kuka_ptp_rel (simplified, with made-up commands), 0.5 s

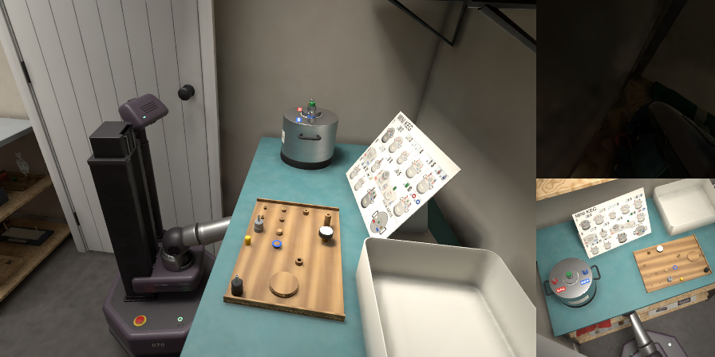R joints 2 71 80 54 82 -66 -109, 736 305 435, 5 22 -97, 99 -16 1, 11, tips 18 28 107, 18 64 109, 7 44 65, -10 42 58, -21 41 53. Torso joints 85. Base. Camera 323 -998 1394, 9 85 -51, 100 -8 4

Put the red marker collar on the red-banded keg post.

PTP_REL {A1 1.30, A2 -2.10, A3 -0.72, A4 2.78, A5 -2.51, A6 1.44, A7 2.20}
GRIP(0.0)
